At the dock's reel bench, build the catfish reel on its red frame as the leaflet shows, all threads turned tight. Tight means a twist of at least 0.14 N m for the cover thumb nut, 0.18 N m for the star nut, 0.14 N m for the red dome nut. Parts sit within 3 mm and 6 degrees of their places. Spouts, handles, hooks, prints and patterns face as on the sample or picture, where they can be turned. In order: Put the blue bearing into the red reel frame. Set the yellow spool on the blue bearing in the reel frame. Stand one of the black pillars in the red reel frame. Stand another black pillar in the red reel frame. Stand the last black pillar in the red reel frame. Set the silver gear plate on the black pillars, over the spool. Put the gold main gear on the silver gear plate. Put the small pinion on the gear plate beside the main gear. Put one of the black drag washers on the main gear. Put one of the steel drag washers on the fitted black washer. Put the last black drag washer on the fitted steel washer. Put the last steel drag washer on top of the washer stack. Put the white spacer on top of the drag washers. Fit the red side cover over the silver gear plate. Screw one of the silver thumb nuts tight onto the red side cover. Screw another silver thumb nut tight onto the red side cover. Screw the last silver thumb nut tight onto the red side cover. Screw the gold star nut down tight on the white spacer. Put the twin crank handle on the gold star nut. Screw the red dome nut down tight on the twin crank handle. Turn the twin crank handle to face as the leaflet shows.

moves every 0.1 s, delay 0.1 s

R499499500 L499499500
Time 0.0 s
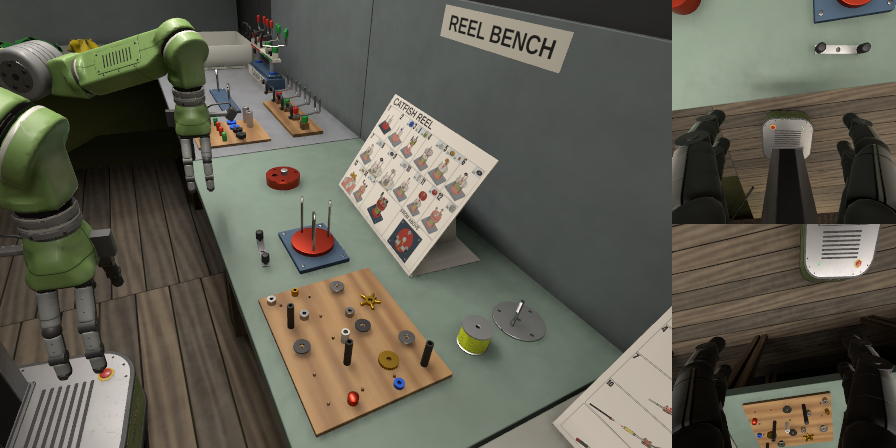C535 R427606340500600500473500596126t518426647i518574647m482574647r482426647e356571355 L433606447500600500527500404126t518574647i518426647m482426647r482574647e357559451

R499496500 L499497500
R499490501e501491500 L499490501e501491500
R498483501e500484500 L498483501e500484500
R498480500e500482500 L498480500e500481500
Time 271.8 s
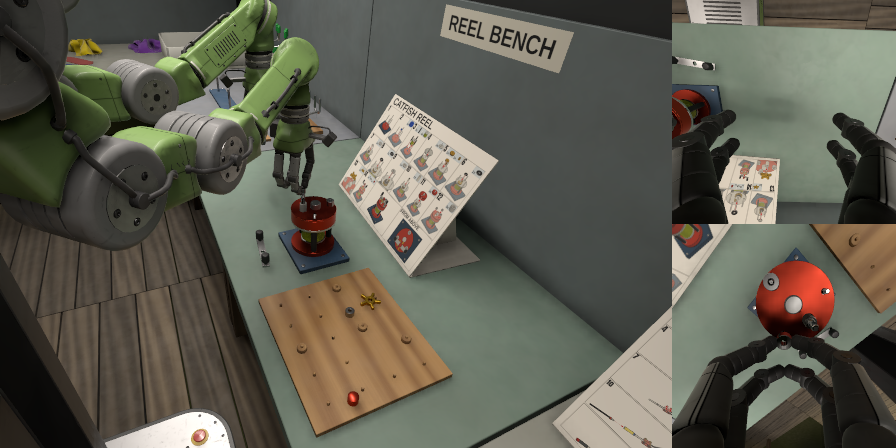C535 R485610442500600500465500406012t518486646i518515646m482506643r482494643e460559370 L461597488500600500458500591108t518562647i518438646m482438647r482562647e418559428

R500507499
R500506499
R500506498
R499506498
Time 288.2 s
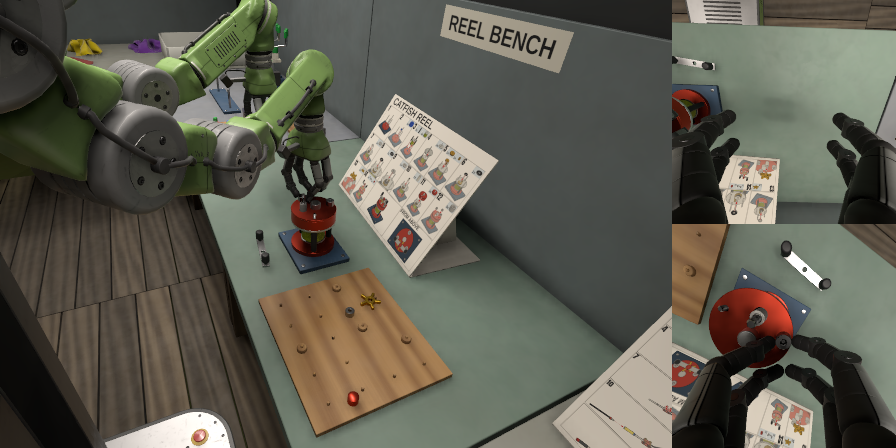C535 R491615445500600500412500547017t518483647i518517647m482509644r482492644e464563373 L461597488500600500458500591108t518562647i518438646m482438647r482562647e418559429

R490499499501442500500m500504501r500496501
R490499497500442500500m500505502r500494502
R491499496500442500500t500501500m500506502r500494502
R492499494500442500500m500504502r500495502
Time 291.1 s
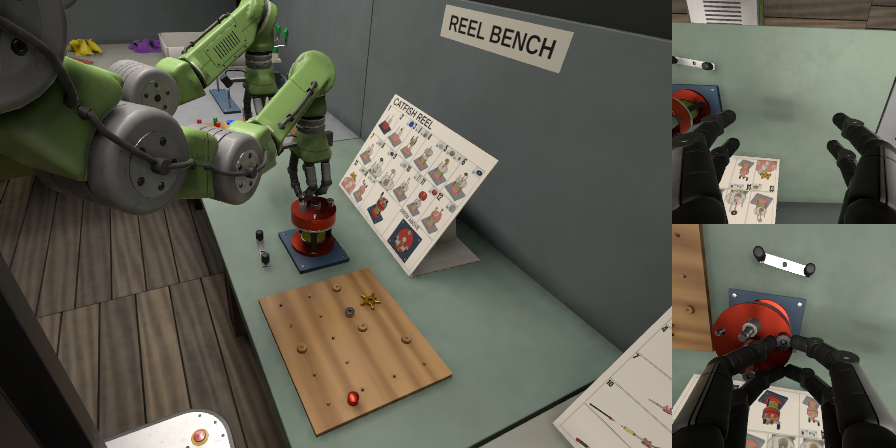C535 R493615443500600500444500583012t518486646i518514646m482507643r482495643e464564372 L461597488500600500458500591108t518562647i518438646m482438647r482562647e418559429

R497499502500473500500t500499500i500501500m500501500
R494499503500453500500t500499500i500501500m500501500r500499500
R491499503500444500500
R490499502501442500500
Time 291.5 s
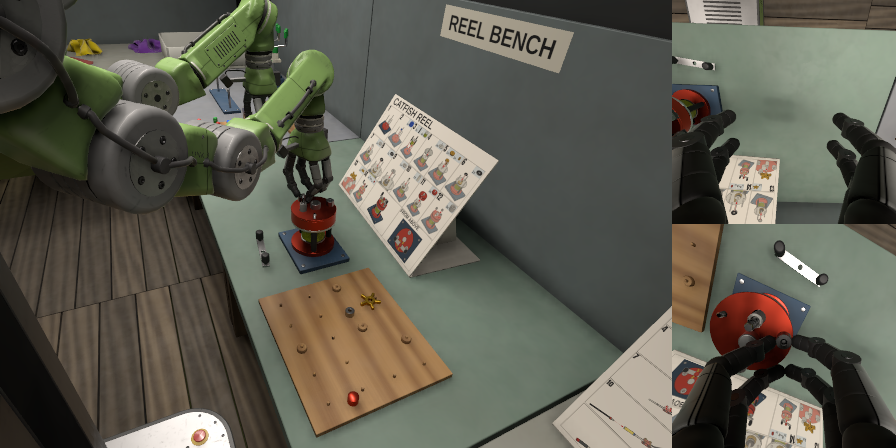C535 R492615445500600500417500556016t519484646i518516647m482508644r482493643e464563373 L461597488500600500458500591108t518562647i518438646m482438647r482562647e418559429

R490499500501442500500
R491499497500442500500t500500499
R491499495500442500500
R492499494500442500500
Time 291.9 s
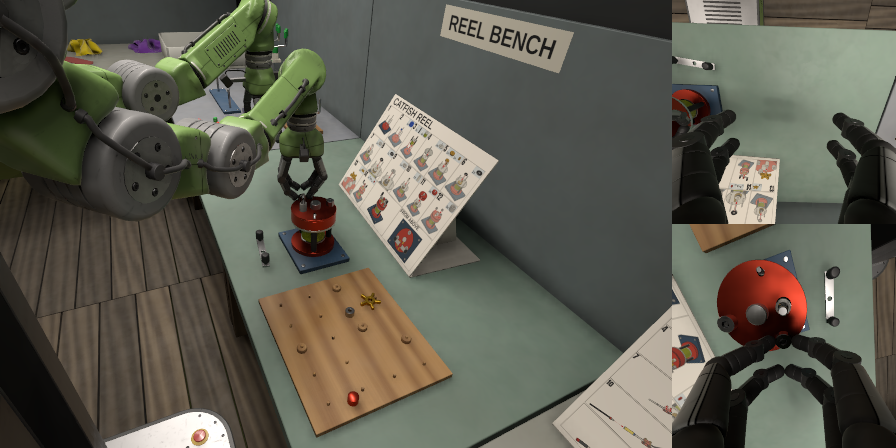C535 R488615445500600500404500474017t519484646i518516647m482508644r482493643e462562373 L461597488500600500458500591108t518562647i518438646m482438647r482562647e418559429

R493499492500442500500i500500499
R494500492500446500500t500501500
R497500494500466500500
R499499497500487500500
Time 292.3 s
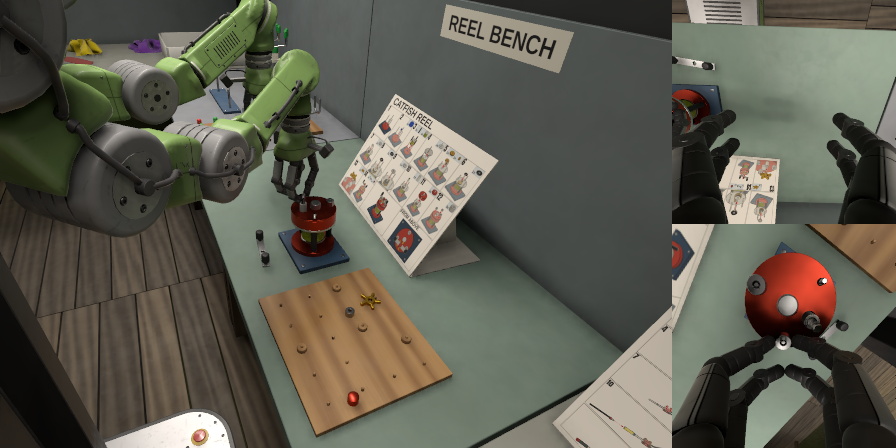C535 R485615443500600500455500411017t519483646i518516646m482508644r482493643e460563370 L461597488500600500458500591108t518562647i518438646m482438647r482562647e418559429

hold
Rt500501500
Rt500501501i500499501m500505503r500494503
R499499498500502500500t500502500i500495499m500500501r500500501
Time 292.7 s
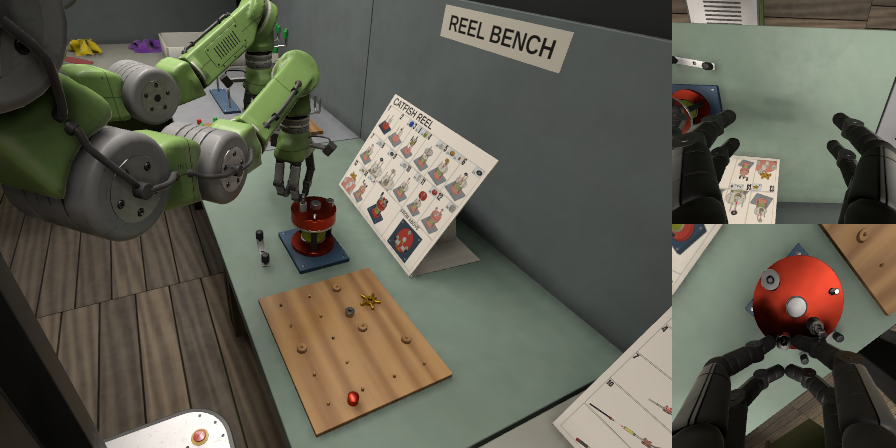C535 R485615442500600500466500406016t519484646i518517646m482508644r482493643e460563370 L461597488500600500458500591108t518562647i518438646m482438647r482562647e418559429

R500499499500508500500t500512495i500481492m500486494r500514494
R501499502500527500500t500521489i500470484m500472484r500527484
R504499505500547500500t500519491i500475487m500478488r500522488
R506499505500556500500t500517492i500477489m500481490r500519490
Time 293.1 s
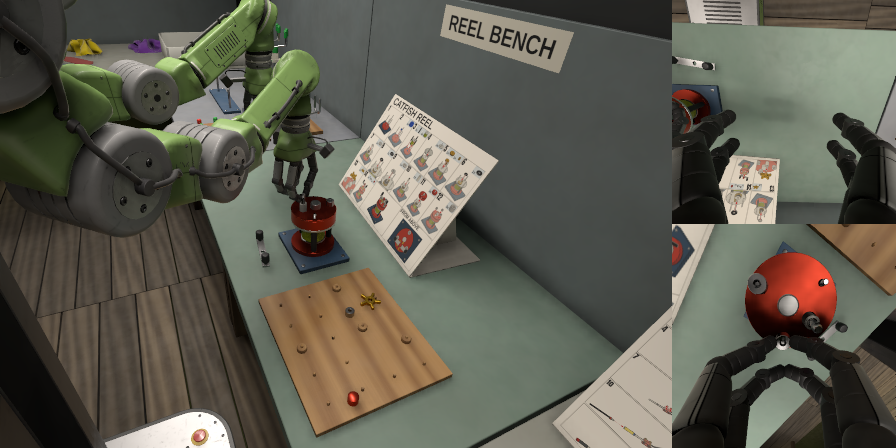C535 R485615443500600500441500419011t518486646i518513645m482505643r482495643e460563370 L461597488500600500458500591108t518562647i518438646m482438647r482562647e418559429

R507498504500558499500t500515494i500479491m500483492r500517492
R508498502500558499500i500480491m500484492r500515492
R509499500500558500500t500514495i500481492m500485493r500514493
R509499498501559500500t500512495i500483493m500487494r500513494
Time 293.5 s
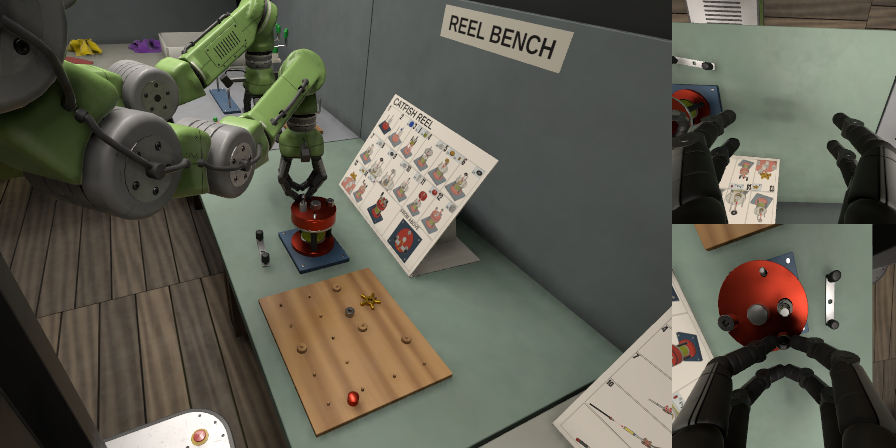C535 R489615445500600500400500491011t518486646i518514646m482506644r482495644e462562373 L461597488500600500458500591108t518562647i518438646m482438647r482562647e418559429

R508499496500559500500t500510496i500485494m500489495r500510495
R507499494500558500500t500508496i500487495m500492496r500508496
R506499493500554500500t500507497i500489496m500494497r500506497
R503499495500534500500t500506498i500491497m500495498r500505498
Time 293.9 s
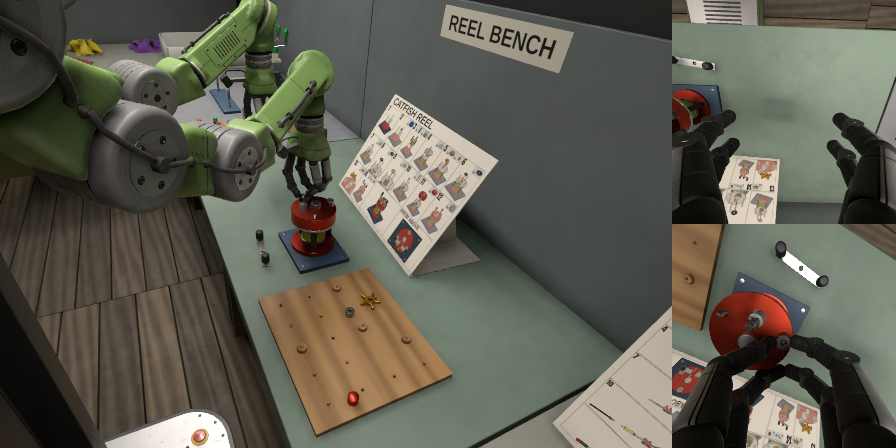C535 R492615444500600500429500570012t518486646i518514646m482506644r482495644e464563373 L461597488500600500458500591108t518562647i518438646m482438647r482562647e418559429

R501499497500512500500m500495498r500504498
R500499499500502499500t500507497r500505498
R500499499t500507497i500492497m500495498r500504498
Rt500506497m500496498
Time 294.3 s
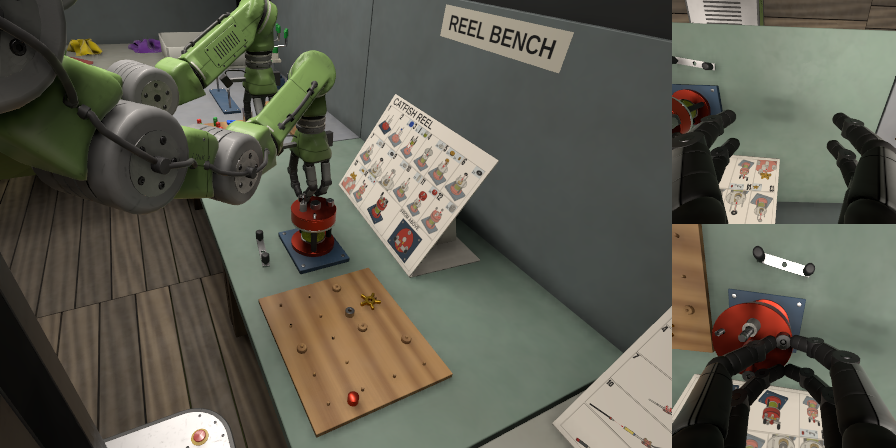C535 R493615443500600500445500583013t518485646i518514646m482506644r482494644e464564372 L461597488500600500458500591108t518562647i518438646m482438647r482562647e418559429

Rt500504498i500494498m500497499r500503499
R499499499500498500500t500501500i500498500m500499500r500501500
R499499500500492500500t500499500i500501500m500501500r500499500
R497499502500473500500t500499500m500501500r500499500
R494499503500454500500t500498500i500502500m500502500r500498500
